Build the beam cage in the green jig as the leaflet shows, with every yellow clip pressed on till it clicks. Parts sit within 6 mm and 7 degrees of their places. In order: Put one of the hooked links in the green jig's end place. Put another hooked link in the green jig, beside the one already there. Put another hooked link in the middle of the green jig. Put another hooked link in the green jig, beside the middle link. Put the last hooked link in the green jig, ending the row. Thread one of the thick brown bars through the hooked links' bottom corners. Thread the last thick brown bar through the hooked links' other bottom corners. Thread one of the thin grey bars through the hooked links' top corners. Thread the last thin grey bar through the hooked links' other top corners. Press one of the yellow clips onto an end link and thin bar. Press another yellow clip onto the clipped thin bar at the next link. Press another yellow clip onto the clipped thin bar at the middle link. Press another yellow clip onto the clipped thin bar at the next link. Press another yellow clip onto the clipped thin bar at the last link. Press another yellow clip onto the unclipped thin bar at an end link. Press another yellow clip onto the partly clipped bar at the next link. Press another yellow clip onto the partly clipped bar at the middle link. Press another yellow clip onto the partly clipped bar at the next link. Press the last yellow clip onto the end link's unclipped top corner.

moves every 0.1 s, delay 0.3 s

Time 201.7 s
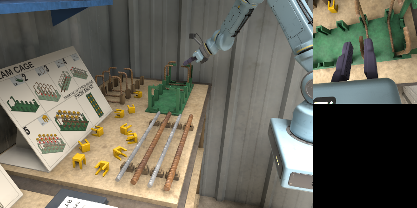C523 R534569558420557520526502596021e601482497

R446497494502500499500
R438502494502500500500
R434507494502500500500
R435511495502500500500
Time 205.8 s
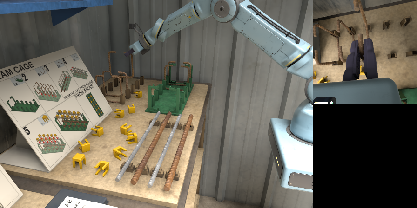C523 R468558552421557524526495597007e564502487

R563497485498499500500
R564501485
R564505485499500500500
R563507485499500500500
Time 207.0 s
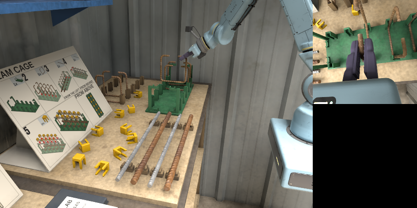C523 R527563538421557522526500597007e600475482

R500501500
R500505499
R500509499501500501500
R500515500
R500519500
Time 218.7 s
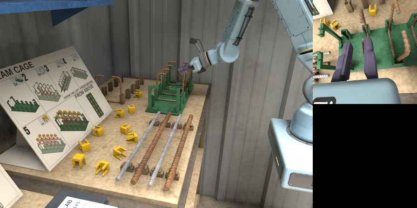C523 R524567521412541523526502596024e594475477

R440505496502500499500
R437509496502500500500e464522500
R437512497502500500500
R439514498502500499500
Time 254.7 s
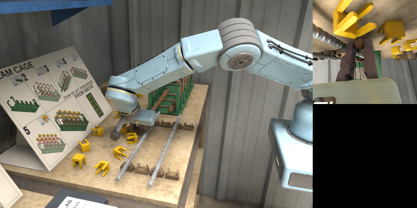C523 R483604449514587547404500528015e547524405

R502499504
R504500509
R507500517
R508500523500499500500
R509499526
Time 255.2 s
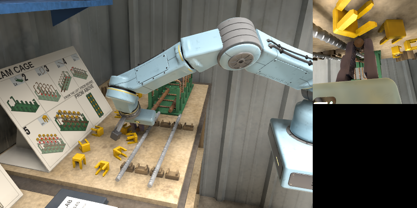C523 R484604451514587547404500528015e547524406

R509498525
R508497524
R507496524
R507497524
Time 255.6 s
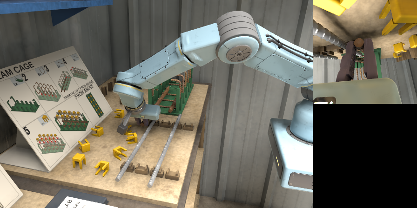C523 R488604461513587547404500527015e547520410

R507498525
R507500525501500499500
R506502522
R504502513
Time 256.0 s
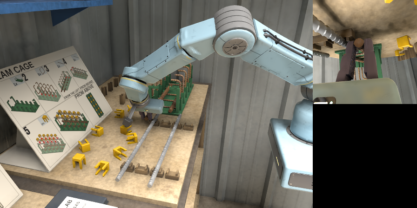C523 R491603472513587547404499527015e546518415

hold
hold
R500499500
R500499501
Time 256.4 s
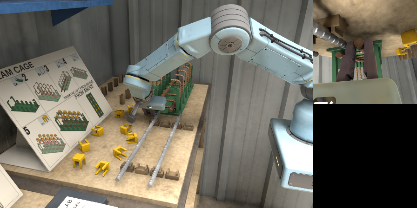C523 R492604478513587548404500527015e545518418

R502499506
R504500512
R504499515
R503499514500500501500
R504499513
R504499512
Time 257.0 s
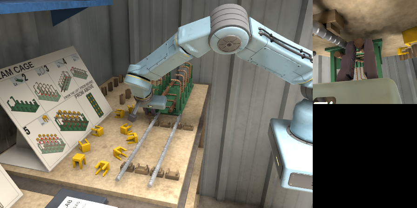C523 R493604482513587548404500527015e545517421

R504499512
R503499512
R503499513
R503500512
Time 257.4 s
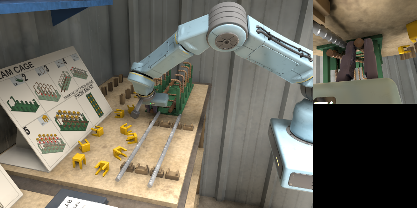C523 R495604488512587548404499527015e545516424

R503500507
R501499502
hold
hold
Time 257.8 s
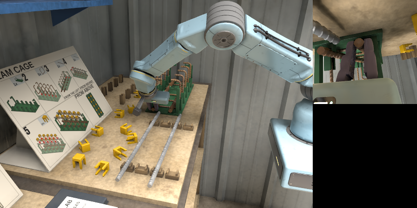C523 R496604493512587548404499527015e544516427

R500500501500500500510
R500500501500500500507
hold
hold
hold
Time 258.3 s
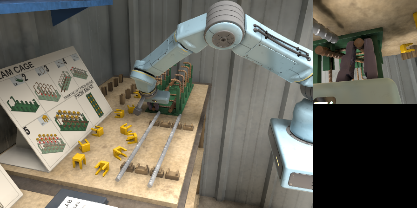C523 R496604493512587548404499527019e544516427

R498500500
hold
hold
R500500500
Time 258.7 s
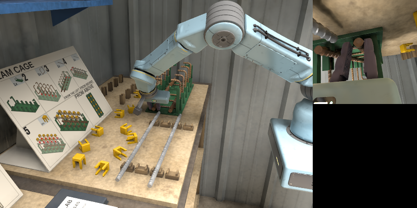C523 R496604493512587548404499527022e544516427

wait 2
R499496495
R497491489
R495486480
R493483472499500500500
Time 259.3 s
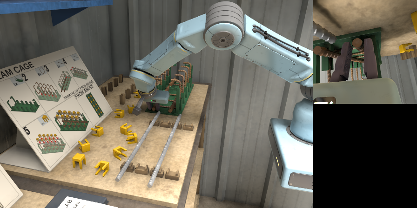C523 R496603493512587548404499527022e544516427

R491482459498500500500e511488484
R491484448497500501500e512489480
R491488441496500501500
R491491439496500501500
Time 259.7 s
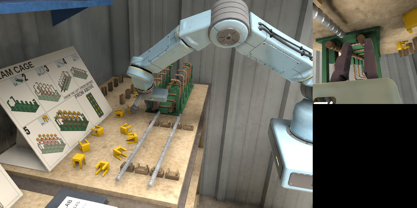C523 R493597483512588547404499527022e548512421

R491496439496500501500
R492500439496500500500
R493505445496500500500
R494510456497500501500
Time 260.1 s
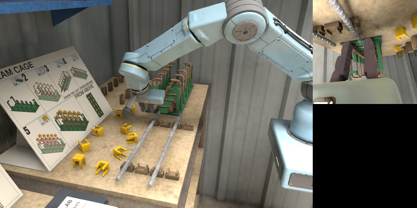C523 R489592457511590542404499527022e553510410

R496512472497500501500
R499512485
R500507495
hold
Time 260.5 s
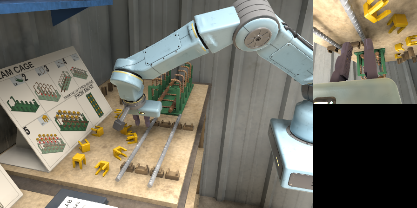C523 R486594434510592537404500527022e554514402

R499500500
hold
R500501500
R500504500499500500500
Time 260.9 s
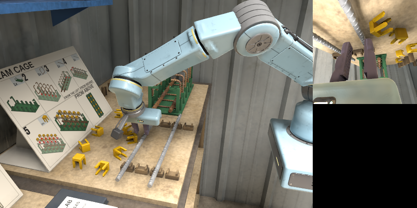C523 R486597432510593536404500527022e553515402

R500509500
R501515501
R502518500
R502516500500500501500
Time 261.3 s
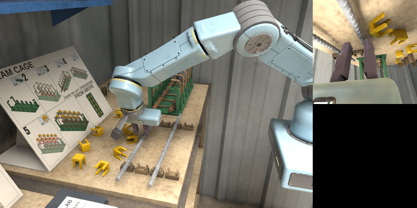C523 R486598432510593535404500527022e553516402

R502511499
R501505499
hold
hold
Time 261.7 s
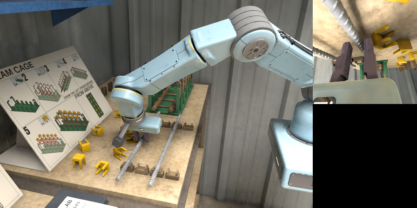C523 R487605432509593535404499527022e552518401

R500500500500500500478
hold
hold
hold
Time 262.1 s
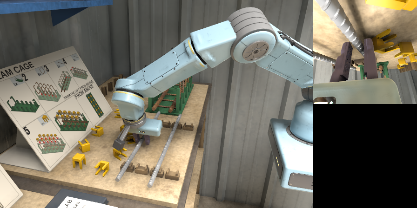C523 R487606432509593535404499527022e552519401

hold
R500500500
hold
hold
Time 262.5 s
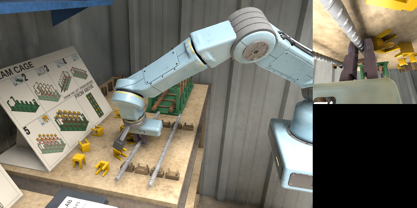C523 R487606432509593535404499527011e552519401

R500494500
R500487500
R498474500499500500500
R496462500498500500500
R492452501497500501500
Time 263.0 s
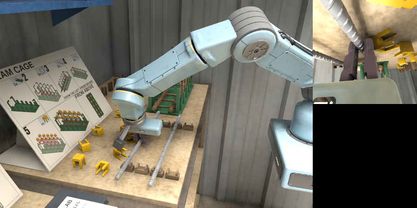C523 R487604432509593535404499527011e552517401

R490448503496500501500
R491454507496500501500
R493465509496500501500
R496478511497500501500
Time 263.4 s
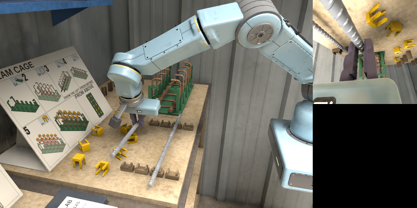C523 R484584432508595531404500527011e555508406

R498490510498500501500
R500497506
hold
hold
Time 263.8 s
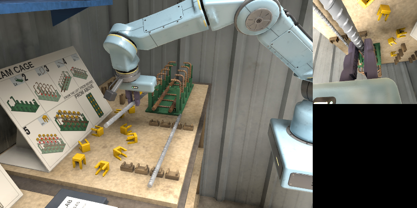C523 R482574437506596526404499527011e556504412

hold
R502499506
R504500512500500499500
R506501520
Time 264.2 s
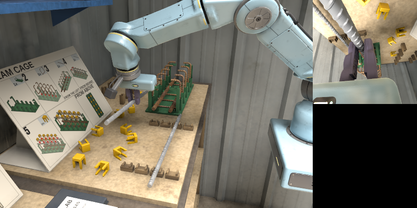C523 R482574437506596526404499527011e556504412

R507502524
R508501527
R509501529
R509502532
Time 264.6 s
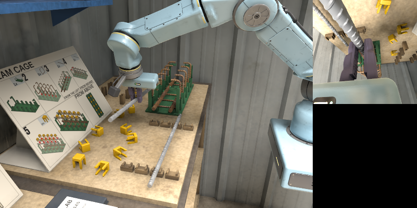C523 R484575445507596525404500526011e556502416

R510503535
R511503538
R511503540
R511503539
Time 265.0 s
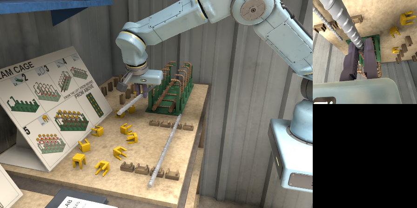C523 R488576459507596526404500526011e557499422

R511503540
R512503539
R511503538
R508502530501501500500
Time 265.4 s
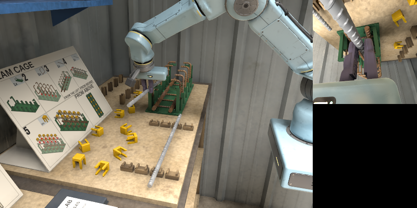C523 R493578477507596526403500526011e556497431

R506502521502501500500
R504502512504500499500
R502502506505500498500
R500501502506500498500
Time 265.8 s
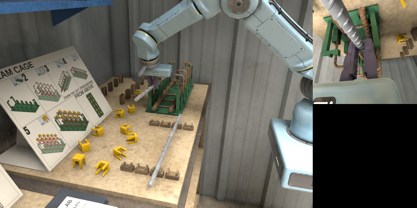C523 R497580491507596527404499527011e555497437

R500501501506500499500
R500500500504500499500
hold
hold
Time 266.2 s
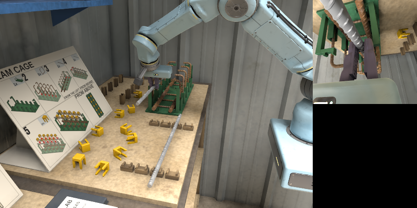C523 R497581493509593534404499527011e554499434

hold
R501500500500500500511
hold
hold
hold
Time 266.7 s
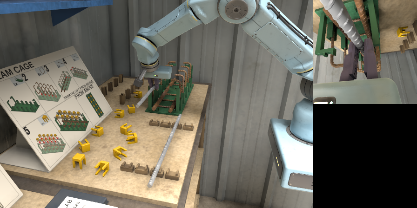C523 R497581493510593536404500527011e554500434

hold
R498501500
R496501501
hold
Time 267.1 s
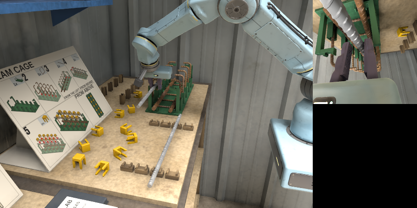C523 R497581493510593536404500527022e554500434

hold
hold
R498499493
R495499486500499500500
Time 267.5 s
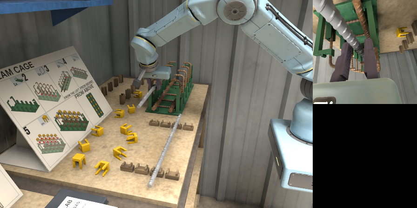C523 R496581493510593536404500527022e553501434

R492499475501499500500
R490500465
R488500457
R487500453
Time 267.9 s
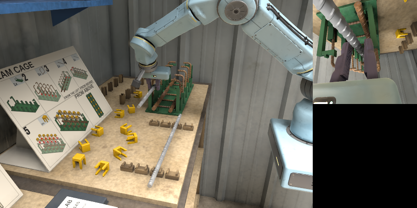C523 R495581489509593536404500526022e553501430

R488501452
R488501452
R488501454
R489501458
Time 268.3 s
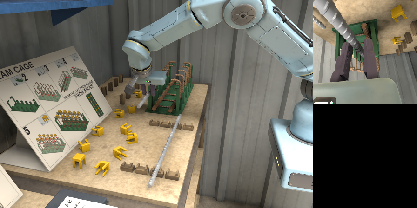C523 R490581469509593536403500526022e554503420

R492501469
R495500481
R498500492
hold
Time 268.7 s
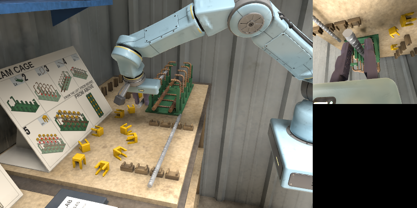C523 R485581450510593536404500526022e554507411

hold
hold
R501500500
R503500500500500500478
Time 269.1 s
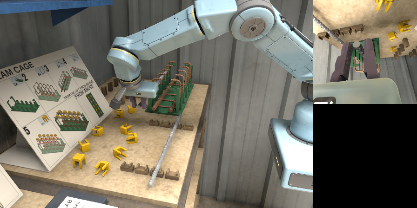C523 R484581447510593536403500526022e554508411

hold
R501500500
hold
hold
hold
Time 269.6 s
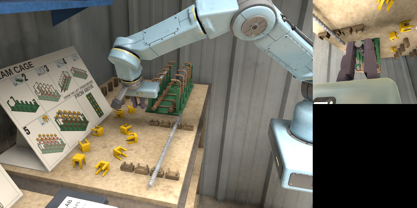C523 R485581446510593536403500526011e554507410

hold
hold
R502498507499500500500
R503496514498500501500
R504496520498501501500
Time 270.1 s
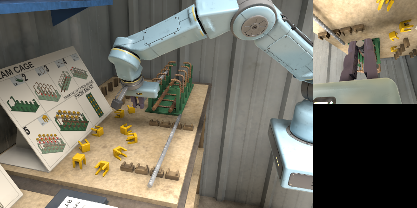C523 R485581446510593536403500526011e554507410

R505497521498501500500
R506499525
R508500529
R508501530501500500500
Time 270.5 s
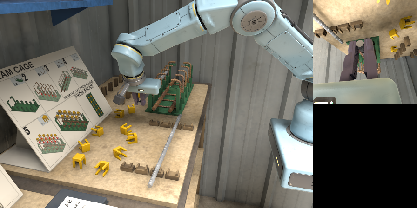C523 R486580453509594534404499526011e555504415

R508502529
R508501528
R508501526
R505501519
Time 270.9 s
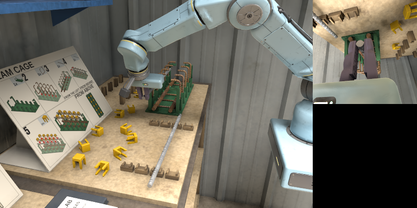C523 R489580465509594533403500526011e555502421

R503501511
R501501505
hold
hold
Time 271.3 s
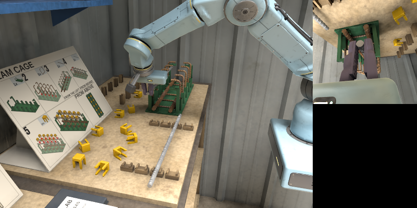C523 R492580475509594533404500526011e555500425

R500501500
R500501501
R502501507
R504502514501501500500
R505502517
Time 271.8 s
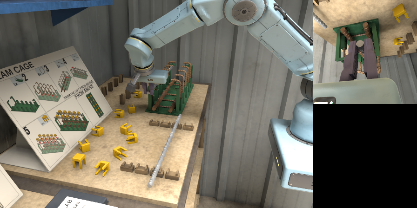C523 R492580475509594533404500526011e555500426

R504502516
R503504512
R503506509502500500500
R502508506502500499500
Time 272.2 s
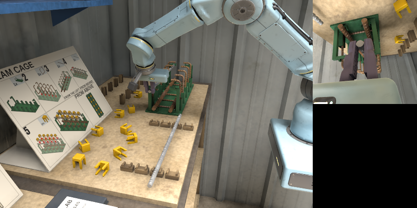C523 R494580481509594534404499527011e554500429

R501510505
hold
R501510504
hold
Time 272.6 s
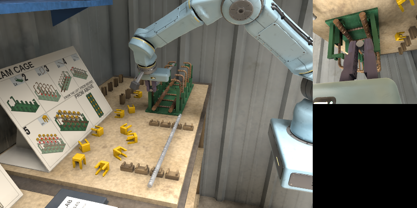C523 R495581484509593536404499527011e554500429

hold
R502509509
R504509513
R504509514
R504508512
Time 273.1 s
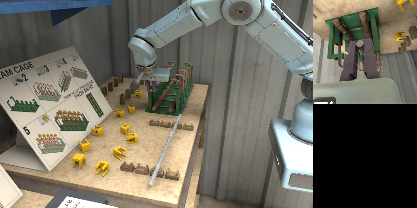C523 R495581485509593536404499527011e554500430

R503507512
R503506512
R503505511
R503503509
